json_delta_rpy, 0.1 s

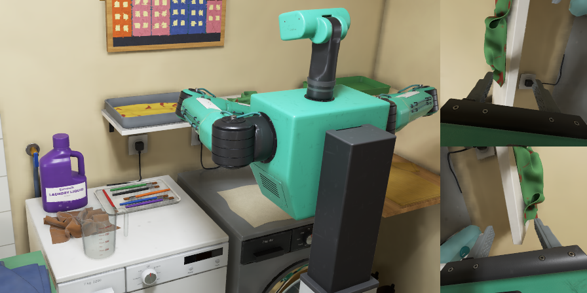R 678 -352 311, 96 11 -26, 26 2 97, 72. L 677 -216 312, 96 -14 -25, -24 4 -97, 72. Base. Camera -997 898 991, 80 -46 -38, -48 -88 5

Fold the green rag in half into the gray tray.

{"right": {"position": {"x": 6.8, "y": 0.9, "z": -1.3}}, "left": {"position": {"x": 7.2, "y": -1.1, "z": -0.7}}}
